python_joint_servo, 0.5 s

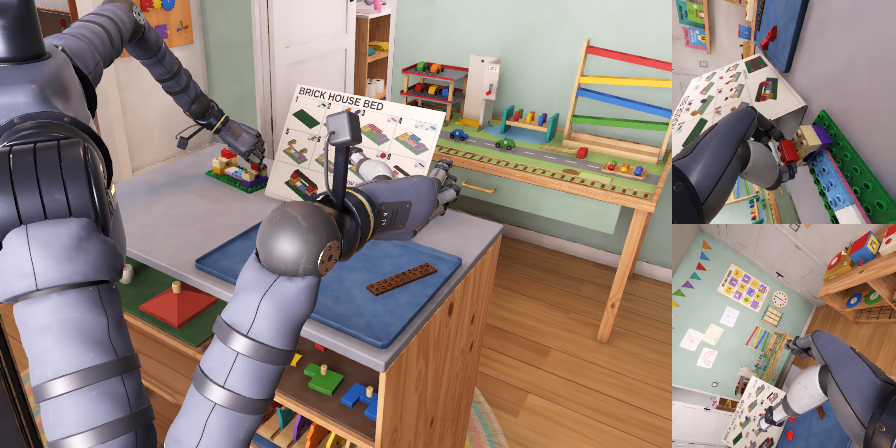R joints 1 38 30 141 73 -60 95, 442 -243 1174, 40 92 3, 90 -39 -19, 96, tips 15 -12 123, 21 106 124, 4 106 125, -13 107 122, -28 104 102. L joints -62 117 -6 68 47 45 2, 506 602 837, 55 24 -80, -41 91 0, 15, tips 13 -26 124, 15 -66 125, 7 -45 63, -10 -42 56, -22 -41 51. Torso joints 681. Base. Camera 123 -782 1421, 36 80 -47, 92 -40 2
right.servo_j([0.009, 0.655, 0.530, 2.464, 1.270, -1.053, 1.655])
right.gripper.move(0.096)
right.move_thumb(0.015, -0.012, 0.123)
right.move_index(0.021, 0.106, 0.124)
right.move_middle(0.004, 0.106, 0.125)
right.move_ring(-0.013, 0.107, 0.122)
right.move_little(-0.028, 0.104, 0.102)
left.servo_j([-1.086, 2.039, -0.108, 1.185, 0.828, 0.790, 0.036])
left.gripper.move(0.015)
left.move_thumb(0.013, -0.026, 0.124)
left.move_index(0.015, -0.066, 0.125)
left.move_middle(0.007, -0.045, 0.063)
left.move_ring(-0.010, -0.042, 0.056)
left.move_little(-0.022, -0.041, 0.051)
torso.move(0.681)
base.move(0.000, 0.000, 0.000)

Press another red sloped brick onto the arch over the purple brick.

right.servo_j([0.005, 0.652, 0.532, 2.463, 1.272, -1.052, 1.650])
left.servo_j([-1.036, 2.059, -0.169, 1.209, 0.848, 0.798, 0.033])
left.gripper.move(0.021)
left.move_thumb(0.013, -0.021, 0.124)
left.move_index(0.015, -0.070, 0.126)
left.move_ring(-0.011, -0.042, 0.057)
left.move_little(-0.021, -0.041, 0.052)
torso.move(0.682)
